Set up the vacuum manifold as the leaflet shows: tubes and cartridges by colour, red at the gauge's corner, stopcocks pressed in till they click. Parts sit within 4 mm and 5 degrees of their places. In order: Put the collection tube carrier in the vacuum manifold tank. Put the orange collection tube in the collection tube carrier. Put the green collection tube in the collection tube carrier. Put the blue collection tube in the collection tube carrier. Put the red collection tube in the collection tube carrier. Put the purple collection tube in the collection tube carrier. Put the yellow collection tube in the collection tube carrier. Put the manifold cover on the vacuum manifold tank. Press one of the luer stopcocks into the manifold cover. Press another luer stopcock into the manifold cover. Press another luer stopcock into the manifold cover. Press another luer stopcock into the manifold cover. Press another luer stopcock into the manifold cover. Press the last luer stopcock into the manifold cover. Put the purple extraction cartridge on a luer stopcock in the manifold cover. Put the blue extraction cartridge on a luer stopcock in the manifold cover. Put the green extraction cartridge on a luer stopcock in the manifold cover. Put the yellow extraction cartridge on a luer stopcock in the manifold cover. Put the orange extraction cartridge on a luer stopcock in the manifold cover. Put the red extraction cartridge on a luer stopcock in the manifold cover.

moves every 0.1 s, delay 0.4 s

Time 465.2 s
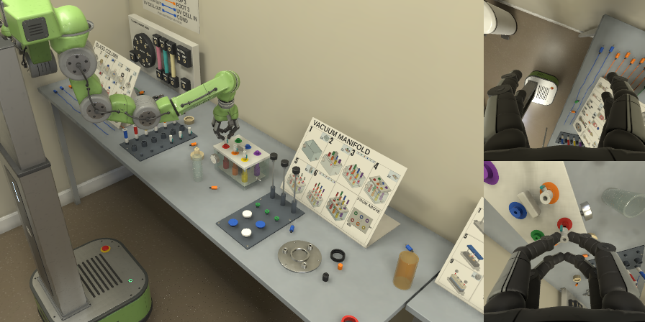C535 R485760665494598519404500470007t518489646i518512646m482505644r482493644e418715626 L244730789500600499554500584126t518574647i518426647m482426647r482574647e285691729

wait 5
R500499498
hold
R499502498i499487494
R499505498i499487494
R500506498i499487495
R500505499i499487495
R500503499i499487495
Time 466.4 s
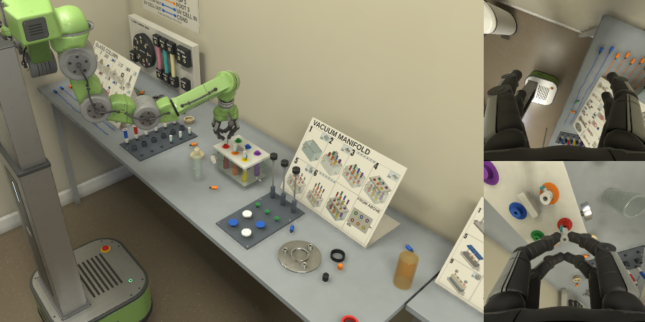C535 R485761664494598519404500470007t518489646i518512646m482505644r482493644e418715626 L244730789500600499554500584126t518574647i518426647m482426647r482574647e285691729

Ri499487495
Ri499487495
Ri498487495
Rt500513494i499482492m500488494r500511494
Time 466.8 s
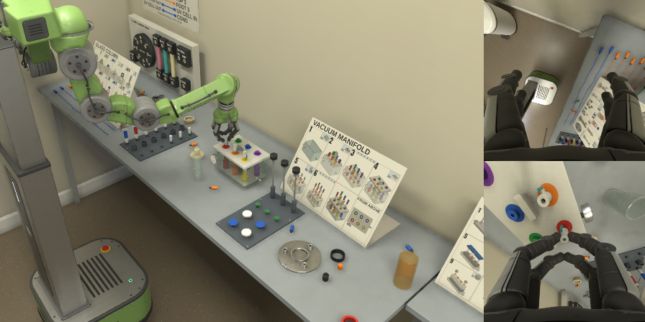C535 R485763664494598519404500470007t518489646i518512646m482505644r482493644e418716626 L244730789500600499554500584126t518574647i518426647m482426647r482574647e285691729

R500503499t500524487i499466480m500474483r500526484
R499506499t500535476i499453463m500461467r500540468
R499509498t501535475i499452461m500460466r500540467
R499512498i499452461m500460466r500540467
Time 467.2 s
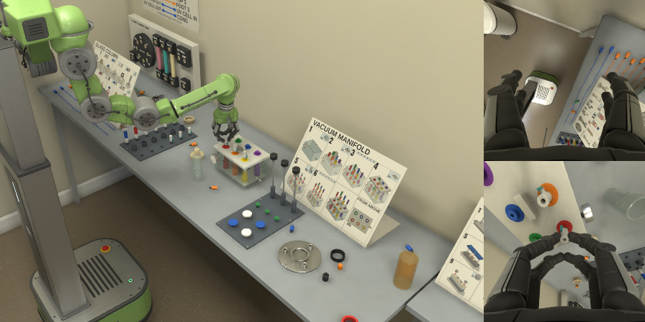C535 R485763664494598519404500470007t518489646i518512646m482505644r482493644e418716626 L244730789500600499554500584126t518574647i518426647m482426647r482574647e285691729

R499515498i499452462
R499517498t500534476
hold
R499516498500500502500
